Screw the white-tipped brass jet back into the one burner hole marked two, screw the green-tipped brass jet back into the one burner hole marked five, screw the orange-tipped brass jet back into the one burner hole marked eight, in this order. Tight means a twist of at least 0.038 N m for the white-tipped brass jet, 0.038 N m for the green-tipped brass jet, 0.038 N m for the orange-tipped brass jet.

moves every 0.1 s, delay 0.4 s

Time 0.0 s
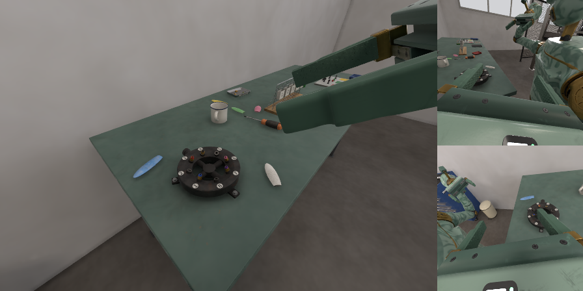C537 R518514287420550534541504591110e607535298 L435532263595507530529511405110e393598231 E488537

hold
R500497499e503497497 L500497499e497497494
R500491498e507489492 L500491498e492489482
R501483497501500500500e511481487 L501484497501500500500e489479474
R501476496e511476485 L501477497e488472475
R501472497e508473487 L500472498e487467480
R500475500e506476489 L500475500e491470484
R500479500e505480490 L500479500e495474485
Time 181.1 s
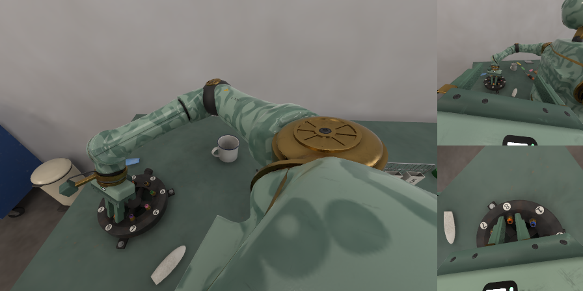C544 R430620298484593467412502548022e502554350 L419529207539507592591511460110e428586130 E439544

R500500500508453517500
R500499500508452517500
R501500500509452518500
R500499500509453518500
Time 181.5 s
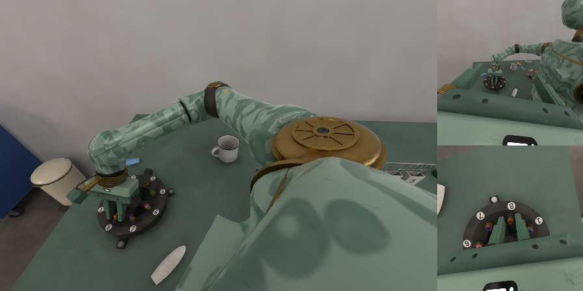C544 R430620298484593467401484503022e503557350 L419529207539507592591511460110e428586130 E439544

R500500500509453517500
R500500500509453517500
R500500500509453518500
R501499500509452518500
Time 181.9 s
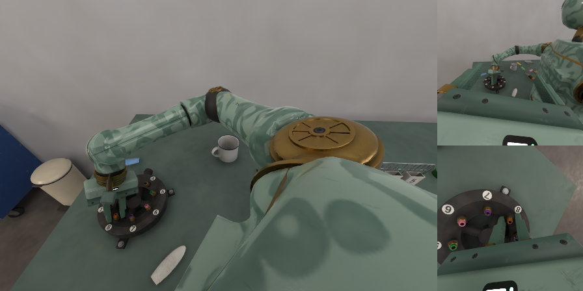C544 R430620298484593467430465437022e503560350 L419529207539507592591511460110e428586130 E439544

R501499500509452517500
R500500499509453517500
R500500499509453517500
R500500500508452518500
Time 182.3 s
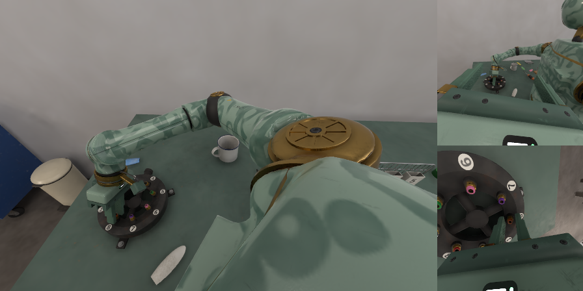C544 R430620298484593467497466406022e504563349 L419529207539507592591511460110e428586130 E439544

R500500500508452518500
R500500500509453517500
R500499500509453517500
R501500500509453518500
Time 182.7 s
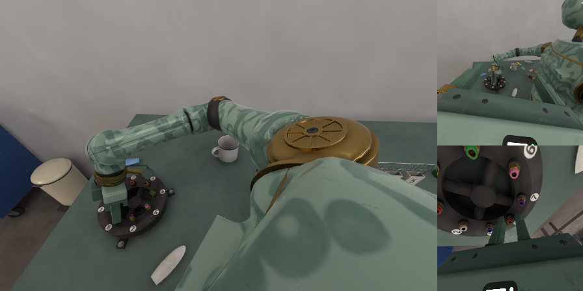C544 R430620298484593467566485426022e504565348 L419529207539507592591511460110e428586130 E439544

R501500500509453518500
R500499500508456516500
R500499500505472510500
hold
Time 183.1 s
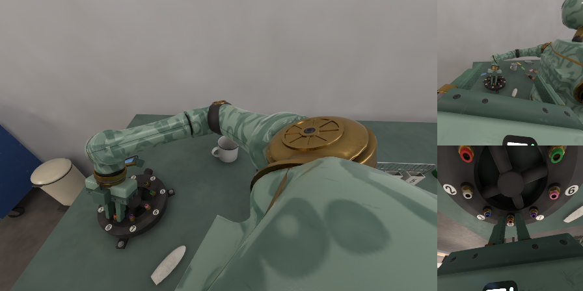C544 R430620298484593467599512488022e505568347 L419529207539507592591511460110e428586130 E439544

hold
R500500500500500500486
hold
hold
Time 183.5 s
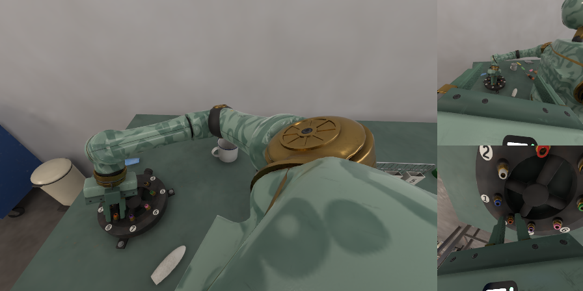C544 R430620298484593467584530546022e505571346 L419529207539507592591511460110e428586130 E439544

hold
hold
R500500499500500500497
hold
